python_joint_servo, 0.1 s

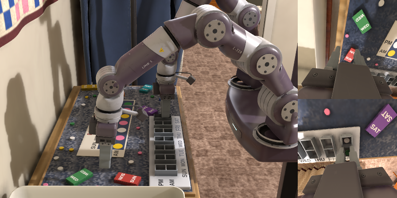R joints -16 15 19 119 0 27 11, 364 -101 838, 0 0 -100, 10 -100 0, 15. L joints 10 33 12 80 1 50 -10, 541 268 890, 9 1 -100, 0 -100 -1, 40. Torso joints 597. Base. Camera 430 1117 1466, 0 -90 -43, -100 0 0
right.servo_j([-0.285, 0.262, 0.329, 2.068, -0.008, 0.478, 0.192])
right.gripper.move(0.015)
left.servo_j([0.167, 0.576, 0.213, 1.392, 0.012, 0.869, -0.177])
left.gripper.move(0.040)
torso.move(0.597)
base.move(0.000, 0.000, 0.000)

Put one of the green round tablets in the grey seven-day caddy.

right.servo_j([-0.289, 0.264, 0.330, 2.067, -0.008, 0.476, 0.197])
right.gripper.move(0.013)
